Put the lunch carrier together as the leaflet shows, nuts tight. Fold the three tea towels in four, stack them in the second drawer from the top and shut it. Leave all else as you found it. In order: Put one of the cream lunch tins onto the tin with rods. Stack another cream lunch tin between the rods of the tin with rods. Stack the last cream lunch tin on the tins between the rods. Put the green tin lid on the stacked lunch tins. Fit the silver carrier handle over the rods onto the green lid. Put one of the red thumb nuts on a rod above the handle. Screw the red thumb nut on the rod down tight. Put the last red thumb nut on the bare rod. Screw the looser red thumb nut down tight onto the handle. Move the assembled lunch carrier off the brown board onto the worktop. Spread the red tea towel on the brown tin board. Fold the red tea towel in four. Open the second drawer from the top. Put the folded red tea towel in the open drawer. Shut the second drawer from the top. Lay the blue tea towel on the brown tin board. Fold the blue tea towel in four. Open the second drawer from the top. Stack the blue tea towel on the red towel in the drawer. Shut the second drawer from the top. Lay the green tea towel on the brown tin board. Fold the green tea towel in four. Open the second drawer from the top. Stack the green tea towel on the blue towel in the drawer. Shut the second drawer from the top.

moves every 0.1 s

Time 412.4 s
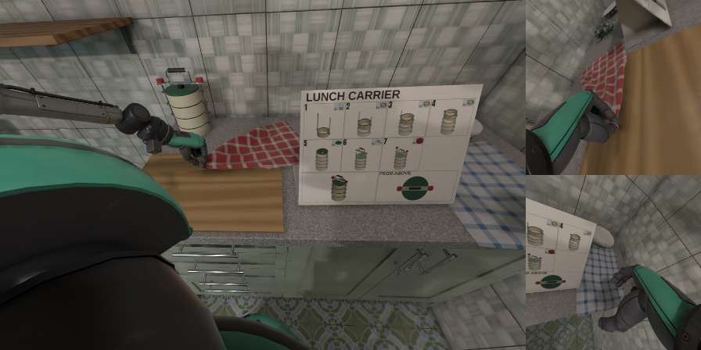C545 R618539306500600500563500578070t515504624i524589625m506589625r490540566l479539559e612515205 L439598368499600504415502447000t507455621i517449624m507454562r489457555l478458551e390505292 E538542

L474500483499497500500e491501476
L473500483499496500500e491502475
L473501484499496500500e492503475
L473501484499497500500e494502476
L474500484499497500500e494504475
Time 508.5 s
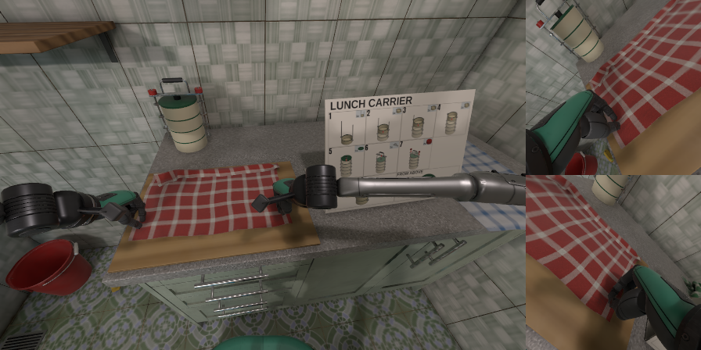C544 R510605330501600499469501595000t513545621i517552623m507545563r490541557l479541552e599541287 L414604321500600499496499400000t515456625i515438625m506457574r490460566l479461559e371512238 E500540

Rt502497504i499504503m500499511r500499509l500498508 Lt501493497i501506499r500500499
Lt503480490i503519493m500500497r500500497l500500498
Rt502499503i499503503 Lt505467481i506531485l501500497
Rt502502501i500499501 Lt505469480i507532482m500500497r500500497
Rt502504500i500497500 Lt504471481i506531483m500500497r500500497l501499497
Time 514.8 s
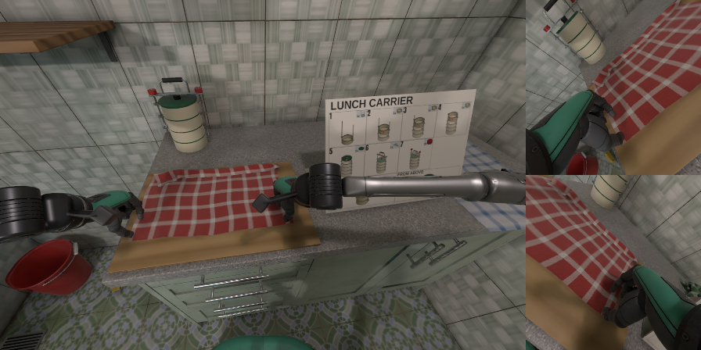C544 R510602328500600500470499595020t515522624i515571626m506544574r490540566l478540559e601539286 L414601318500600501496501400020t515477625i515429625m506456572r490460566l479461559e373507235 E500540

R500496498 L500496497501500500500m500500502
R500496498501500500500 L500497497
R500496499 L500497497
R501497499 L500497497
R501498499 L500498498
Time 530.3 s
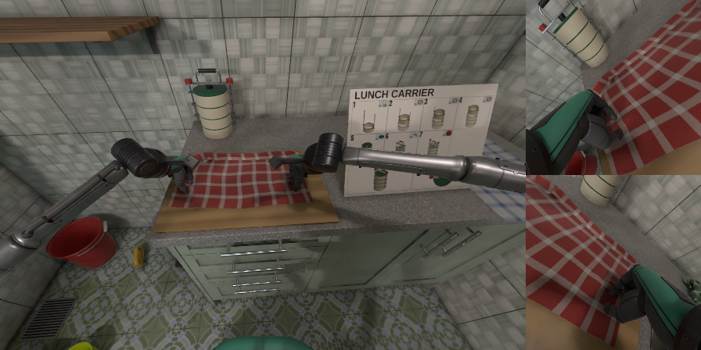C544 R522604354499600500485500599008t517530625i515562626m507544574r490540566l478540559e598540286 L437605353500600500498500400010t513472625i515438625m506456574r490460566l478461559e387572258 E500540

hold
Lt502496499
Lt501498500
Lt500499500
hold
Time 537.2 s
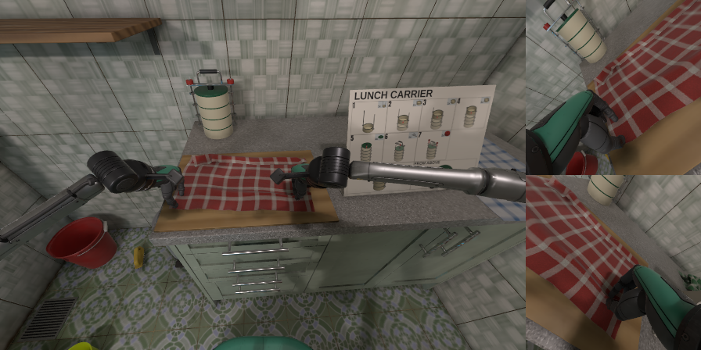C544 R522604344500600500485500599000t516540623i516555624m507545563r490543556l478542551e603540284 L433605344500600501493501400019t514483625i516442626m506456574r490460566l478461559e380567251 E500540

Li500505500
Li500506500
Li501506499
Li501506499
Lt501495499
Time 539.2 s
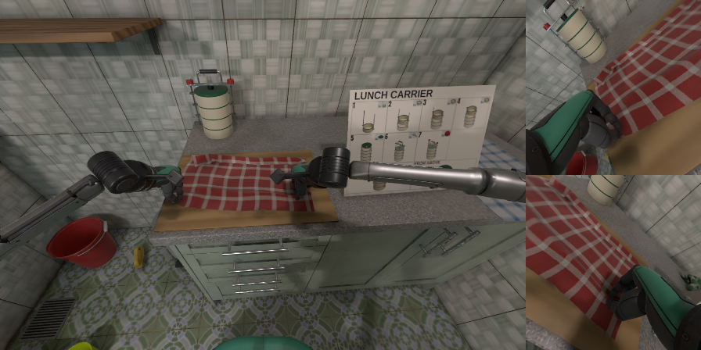C544 R522604344500600500485500599000t516540623i516555624m507545563r490543556l478542551e603540284 L433605344500600502493502400000t515468624i519458622m506456569r490460561l479460555e380567251 E500540

Lm500500497r500500497l500500498
Lm500500497r500499497l500500498
Lm500500497l500499498
Lm500500497r500499498l500499498
Lm500499498
Lm500499498r499499499l500499499
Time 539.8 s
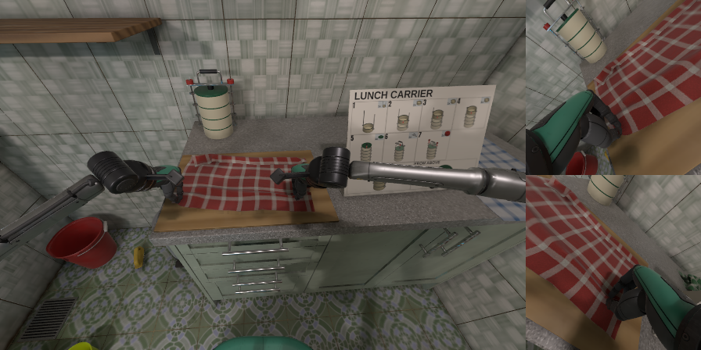C544 R522604344500600500485500599000t516540623i516555624m507545563r490543556l478542551e603540284 L433605344500600502493502400000t515467624i519457623m506456563r490459557l479459552e380567251 E500540

Lm500499499r499499499
Ll500499499
Lt501493498i500503499m500500501r500499500l500499500
L500499500t501499499i499492502m500501505r500501502l500500502
L500497500t500506500i497477504m500501509r500501507l501502506
L500495500t500509501i497478503m500499508r500501505
L500493500t500508501i496477501m500500506l500501503
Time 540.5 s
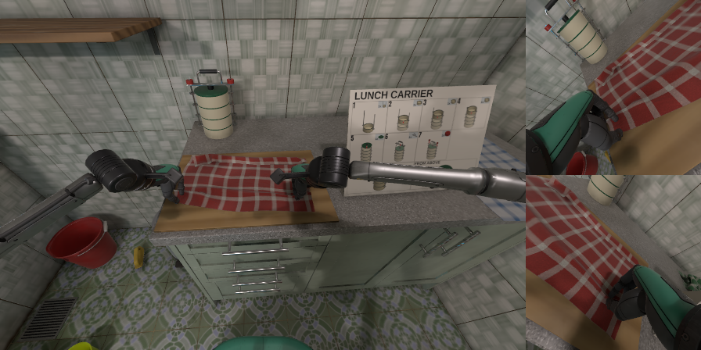C544 R522604344500600500485500599000t516540623i516555624m507545563r490543556l478542551e603540284 L434604343500600502493502400008t515471624i517441627m506456571r490459562l479460556e380567251 E500540

L500492500i498490499m500500504r500500502l500500502
L500491501m500500501r500500502
L501492501m500500501l500500502
L503493502500499500500r500500502
L506495503499498500500r500500502
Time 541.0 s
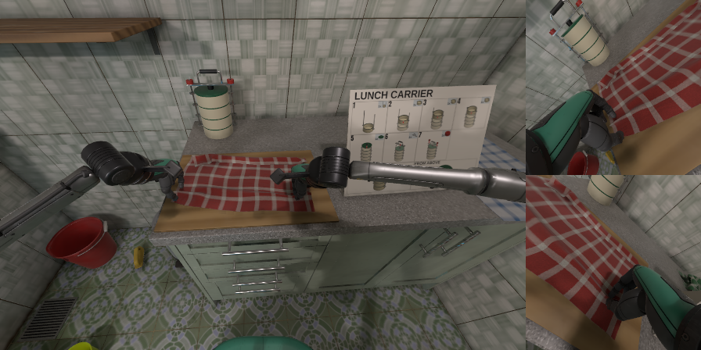C544 R523604344500600500485500599000t516540623i516555624m507545563r490543556l478542551e603540284 L434599344500600502494502400017t515476624i515431626m507456574r490459565l478460558e380566252 E500540

L506499503499498500500l501501501
L504504502
L502507502500499500500
L501508501
L500508500
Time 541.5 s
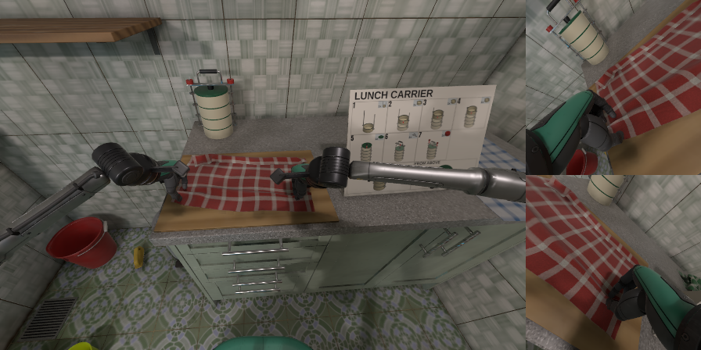C544 R522604344500600500485500599000t516540623i516555624m507545563r490543556l478542551e603540284 L436602345500600501496501400017t515476625i515431626m507456574r490459566l479461559e383569254 E500540

L500508500
L500506500
L500504500
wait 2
Lt500499500i500501500
Lt501495499i501506499m500500499
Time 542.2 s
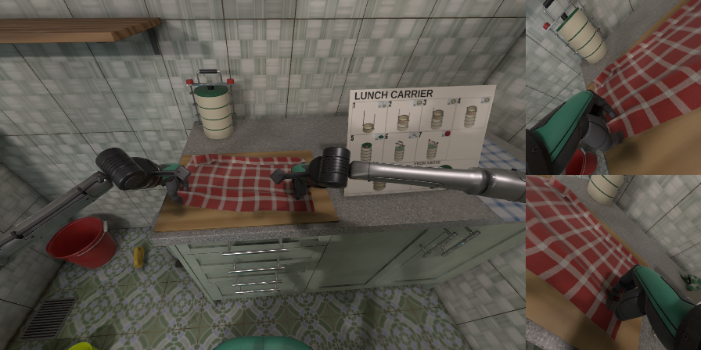C544 R522604344500600500485500599000t516540623i516555624m507545563r490543556l478542551e603540284 L436604345500600501496501400017t515476625i515431626m507456574r490459566l479461559e383570253 E500540

Lt500497500i500503500m500501500
Lt500497499i500503499
Lt500492498i500507498m500500499r500500498l500500499
Lt500499500i500501500m499500500r500501500l500500501
Lt501495499i501506499m500500499r500500499l500500499
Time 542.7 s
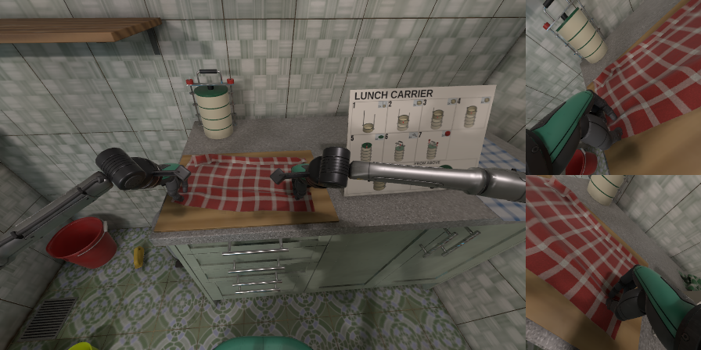C544 R522604344500600500485500599000t516540623i516555624m507545563r490543556l478542551e603540284 L436604345500600501496501400006t515468623i516438624m506457573r490460565l479461559e383570253 E500540

Lt501491498i502510498m500500497r500500497l500500497
Lt500501500i500499500m500500501r500500501l501500500
Lt500498500i500502500m499500500r500500501l501500500
Lt499503502i499496502m500500503r500500503l500500502
Lt500499500i500501500m500500501r500500501
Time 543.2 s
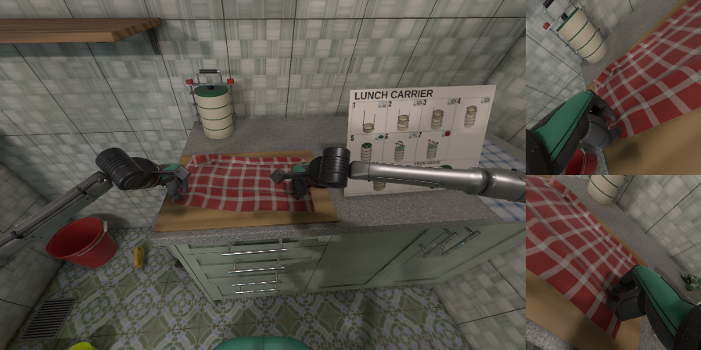C544 R522604344500600500485500599000t516540623i516555624m507545563r490543556l478542551e603540284 L436604345500600501496501400002t515466623i516441625m506457574r490460566l479461559e383569253 E500540

Lt499502501i499498501l500500501
Lt500499500i500501500
Lt501493498i501507498m500500498r500500498l500500498
Lt500499500i500501500m500499500r500499500l501500500
Lt500496499i500504499m500500499r500500499l500500499
Lt499501502i499499502m500500501r500500501l500500501
Lt499500501i500501501l500500501
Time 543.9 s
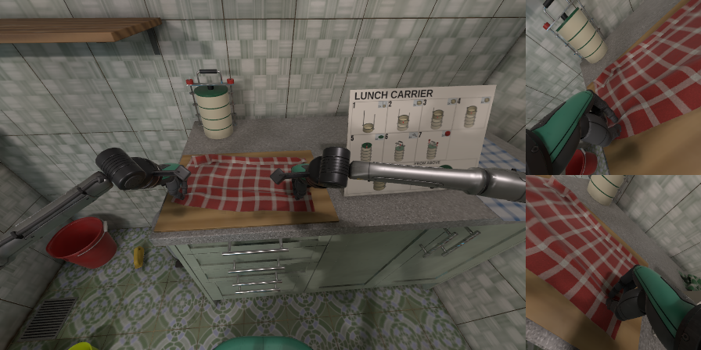C544 R522604344500600500485500599000t516540623i516555624m507545563r490543556l478542551e603540284 L436604345500600501496501400000t516463623i516444624m506456573r490460565l479461559e383569253 E500540

Lt499499501i500502501
Lt500496500i501505500
Li501505500
Lt500495500i501506499
Lt500494500i501507498
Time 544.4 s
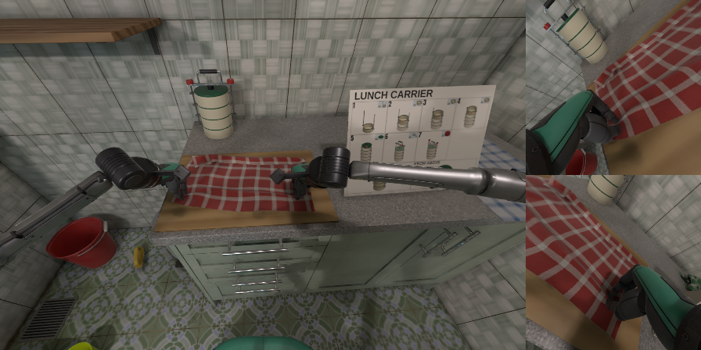C544 R522604344500600500485500599000t516540623i516555624m507545563r490543556l478542551e603540284 L436604345500600501496501400000t515463625i516446626m506457574r490460566l479461560e383569254 E500540

Lt500492499i500503499
Lt500494499i500504499
Lt501489496i502511496m500500499r500500499l500500499
Lt502483493i503518493m500500497r500500497l501500497
Lt503479491i504522491
Lm500500497r500500497
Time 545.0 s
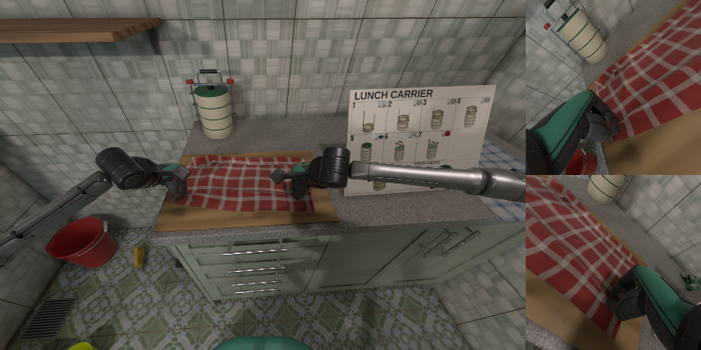C544 R522604344500600500485500599000t516540623i516555624m507545563r490543556l478542551e603540284 L436604345500600501496501400000t514461625i516447626m506456572r490460564l479461557e383569253 E500540

Lm500500497r500500497l501500497
Lm500500497
Lt502479492m500500497r500500497
Lm500500497r500500497l500500498
Lm500500497l500500498
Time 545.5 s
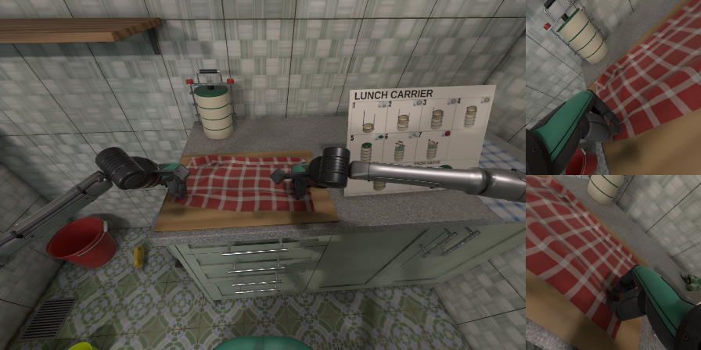C544 R522604344500600500485500599000t516540623i516555624m507545563r490543556l478542551e603540284 L436604345500600501496501400000t515462625i517447626m506456567r490460560l479461554e383569253 E500540

Lm500500497r500499497
Lm500500497l500499499
Lm500499498l500499499
Lr499499499
Lm500499499r499499499l500499499
hold
Lr500498499l500499499
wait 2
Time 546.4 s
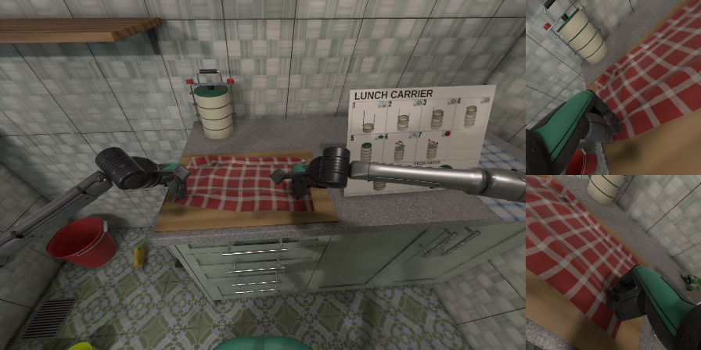C544 R522604344500600500485500599000t516540623i516555624m507545563r490543556l478542551e603540284 L436604345500600501496501400000t515462625i517447626m506455563r490457556l478459551e383569253 E500540

R501500501
R501499502 L501500499
R500497503 L501498499
R500496503 L500497499
R500496503t501512496 L500496500
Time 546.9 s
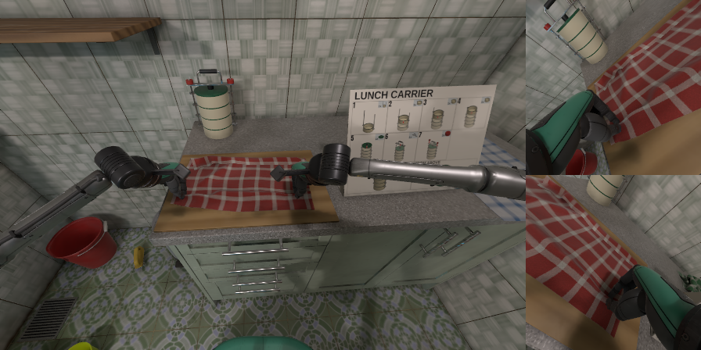C544 R523604345500600500485500599000t516540623i516555624m507545563r490543556l478542551e603540284 L436604345500600501496501400000t515462625i517447626m506455563r490457556l478459551e383569253 E500540

R500497502 L500497500
R500498501
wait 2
Rt501512495
B499500500
B491499504
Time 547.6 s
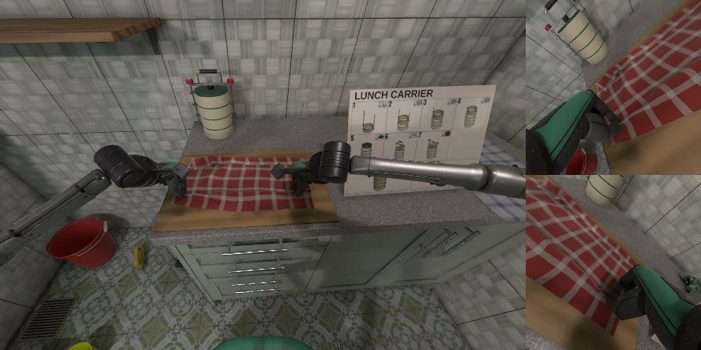C544 R523603346500600500485500599000t516540623i516555624m507545563r490543556l478542551e603540284 L436603345500600501496501400000t515462625i517447626m506455563r490457556l478459551e383569254 E500540

B476497509
B461495515
B452493517
B452493518
R501499498501500500500 B459494515
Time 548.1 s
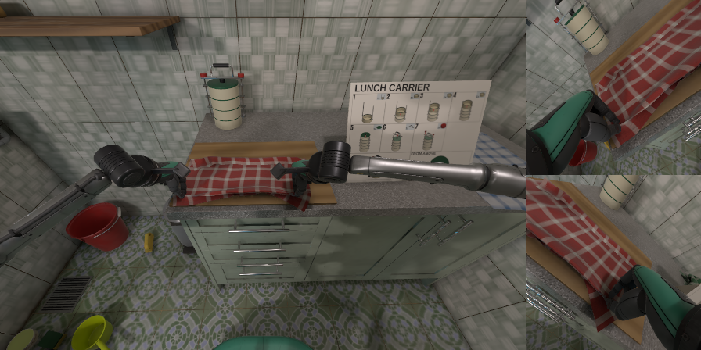C543 R523602346500600501485499599000t516540623i516555624m507545563r490543556l478542551e603540286 L436602345500600501496501400000t515461625i517447626m506455563r490457556l478459551e383569255 E500540

B474496510
hold
hold
hold
hold
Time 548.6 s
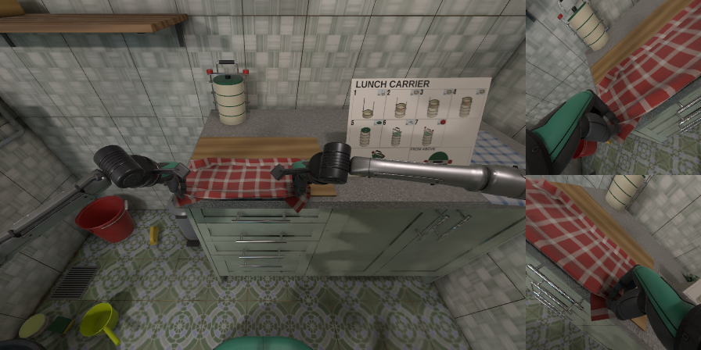C544 R523603345500600500485500599000t516540623i516555624m507545563r490543556l478542551e603540283 L436603345500600501496501400000t515461625i517448626m506455563r490457556l478459551e383569252 E500540

R500497496 L500497496
hold
hold
hold
hold
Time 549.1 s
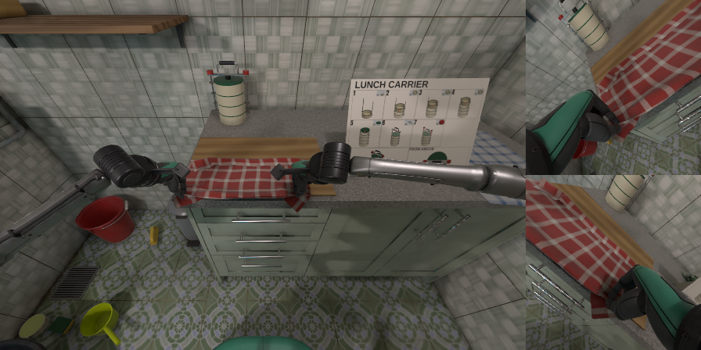C544 R523603346500600501485499599000t516540623i516555624m507545563r490543556l478542551e603540284 L436603345500600501496501400000t515461625i517448626m506455563r490457556l478459551e382569254 E500540

hold
hold
hold
hold
R500500500 L500500499i503520492
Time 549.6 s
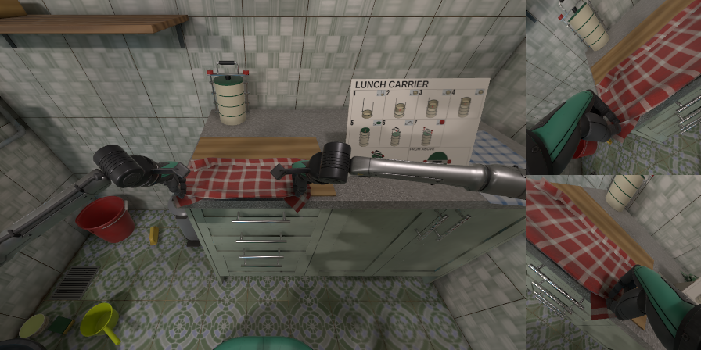C544 R523603346500600501485499599000t516540623i516555624m507545563r490543556l478542551e603540284 L436603345500600501496501400000t515461625i517448626m506455563r490457556l478459551e382569254 E500540

R500501499t500507498i501492497m500499502r500500502l501499501 L500501498t502486495i502513495m500500502r500501502l500500501
R500501498t500495500i500504500m499498506r500497503l501498505 L500501496t501501498i500497499m500501507r500503504l501501505
R500500498t499486501i499513501m499500507r500498506 L500500496t500512499i497482501m500500508r500502508l501502505
R500500498t499484501i499515501m500500505 L500500497t500514499i497477501m500500506r500501505l501502507
Ri499511501m500500502r500500503 L500500497i498483499m500500506r500500503
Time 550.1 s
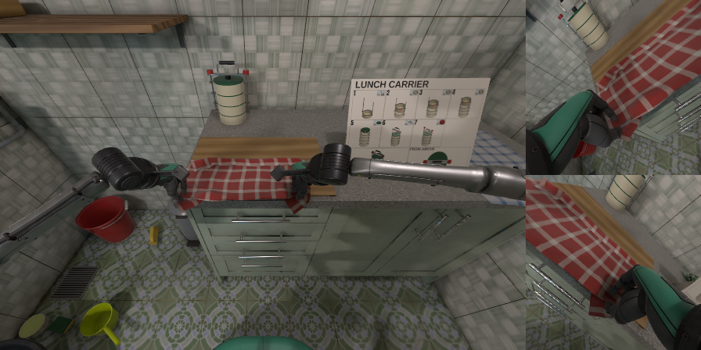C544 R523603345500600501485499599010t515530624i516565625m506544570r490541561l479540556e603540284 L436603343500600501496501400010t515470624i515435626m506456570r490460562l479461556e382569253 E500540

R500501499t500495501m500500502r500500502l500500502 Lt500506500i500495499m500501504r500500502
Rm500500502r500500502 Lt500501500r500500502
Rm500500502r500500502 Li500502500r500500502l500500501
R500499500m500500502r500500502l500500502 Lr500500502
R500497500501500500500m500500502r500500502 L500498500501500500500
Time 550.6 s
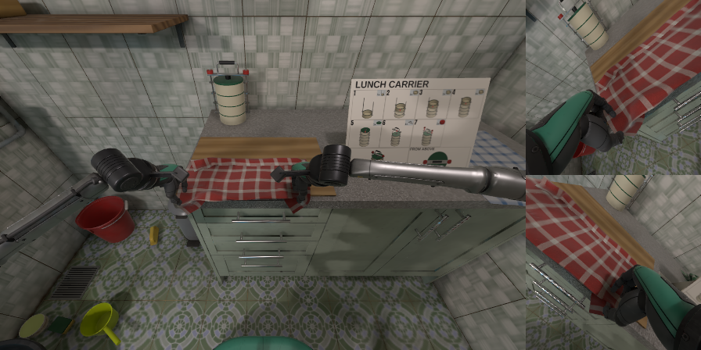C544 R523603345500600501485499599017t515524624i515570625m506544572r490541564l478540558e603540284 L436603343500600501496501400017t515476624i515430625m506457574r490460565l479461560e381568252 E500540

R500495500502501500500 L500496500
R500492499503502500500l501499501 L500492499503499500500
R500489499504502501500m500500501 L500488498504499500500
R500485497506503501500 L500485497506498500500
R501483496507503501500 L500484496508498500500
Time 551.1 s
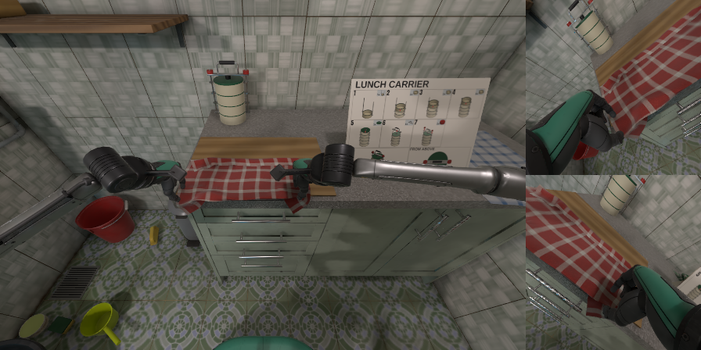C544 R523598344499600507489493599017t515524625i515570625m506544574r490540566l479539560e604539283 L436598342500600507498507400017t515476624i515430625m506457574r490460566l479461560e380567250 E500540

R500486493509503501500 L499487494509499499500
R500492489510502500500t500499500 L498492491511500499500t500501500i500499500
R500498487512501500500 L498496490512501499500
R500500489512501501500i500501500 L499499491512501499500
R499501491509500501500e502493499 L500500493509501499500
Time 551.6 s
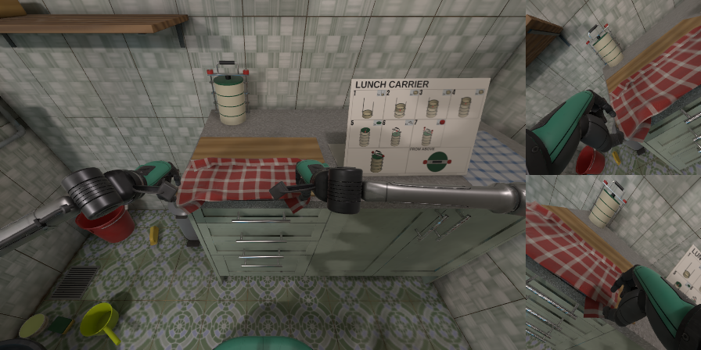C544 R523594340498596527492473596018t515524625i515570625m506544574r490540566l479539560e607541280 L435594339501596528498528404019t515477624i515430625m506457574r490460566l479461560e374560241 E500540

R498502493506499501500e498479505 L500501495505501500500
R499501495504500501500e494472508 L499501497504501500500
R484502490502498503500e480457520 L499501497504501500500
R479503487502496503500e460432528 L499500497504500500500e499496496
R502503494503500499500t500499500e447412520 L499501496504500499500e497491496
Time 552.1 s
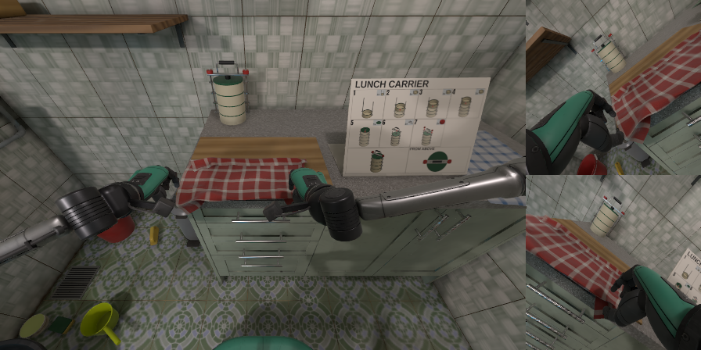C544 R516595335493594535490465593018t515524625i515571625m506544574r490540566l479539560e598520287 L435594338502593536496536407019t515477624i515430625m506457574r490460566l479461560e372556236 E500540

R522499503504505496500e457426505 L497502494506501499500
R518496505e476463499 L498502491509502499500
R507499501501502499500 L501502491508501500500
L501500496504501500500
L500500500
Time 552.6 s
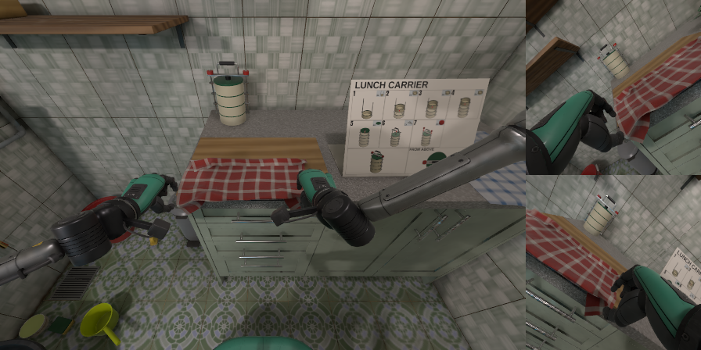C544 R523595337497592539493461592019t515523624i515571625m506544574r490540566l479539560e586502289 L435595335503588547494547412019t515477624i515430625m506457574r490460566l479461560e371550232 E500540

hold
hold
hold
hold
L500500499
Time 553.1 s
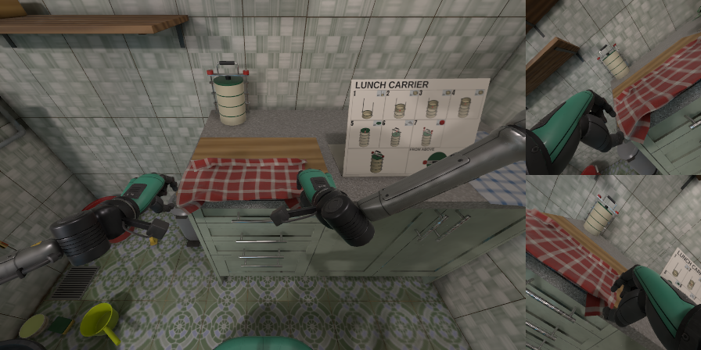C544 R523595336497592539493461592019t515523624i515571625m506544574r490540566l479539560e587502289 L435595335504588547494547412019t515477624i515430625m506457574r490460566l479461560e371550232 E500540

hold
hold
Rt500499500i499501500 L500499500t500501500
R500497501499500500500t500498500 L500497503499500500500t500502500i500498500
R500494503498500500500e508500495 L501496507498499500500
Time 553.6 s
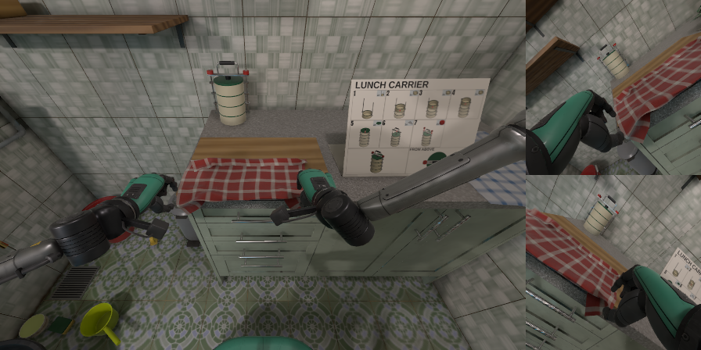C544 R523595336497592539493461592020t515523624i515571625m506544574r490540566l479539560e587501289 L435595335504588547494547412019t515477624i515430625m506457574r490460566l479461560e371550232 E500540

R500489506497500500500i500501500e514502492 L502494514496499501500
R501485509495500500500e516501489 L503491521493500501500
R501479512493500499500e516497487 L505487527492500501500
R500477513492500499500e515496487 L505486530491500501500
R500475513493500500500e511496488 L506485531490501501500
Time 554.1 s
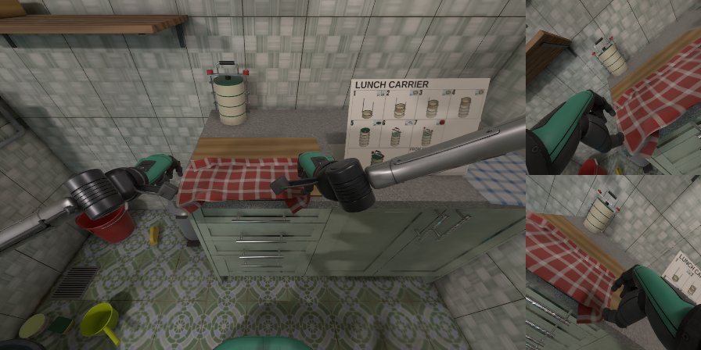C544 R523586341499596529493471595022t515521624i515572625m506544574r490540566l479539560e594501283 L436590346502594534495535406021t515478624i515428625m506457574r490460566l479461560e375561244 E500540

R500476513493500500500e509498491 L506487532490500501500
R500478512493499500500e507501494 L506489533491500501500
R501481511494500500500e507503496 L505492534491500501500
R500487507496500500500e505506499 L505496534492500501500
R500492504498500500500e503505500 L505499533493500501500
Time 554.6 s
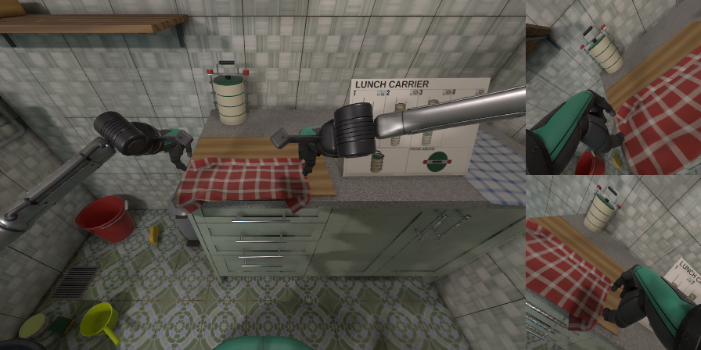C544 R523576347499598518492482598022t515521624i515572625m506544574r490540566l479539560e598501280 L439586363501599516494516401021t515478624i515428625m506457574r490460566l479461560e388568266 E500540

L505501533493500501500
L505502532493500501500
L505503529494500501500
L504503525495499500500
L503502518497499500500
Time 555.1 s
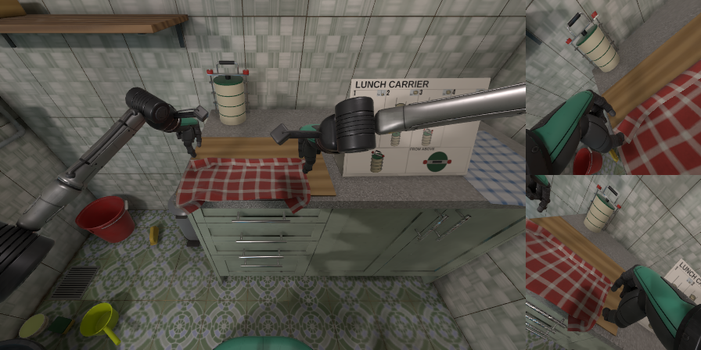C544 R523575347499598517492483598022t515521624i515572625m506544574r490540566l479539560e598502280 L442588379500600503494503400021t515478624i515428625m506457574r490460566l479461560e401566282 E500540

L502501511498500500500
hold
hold
L499500500
hold
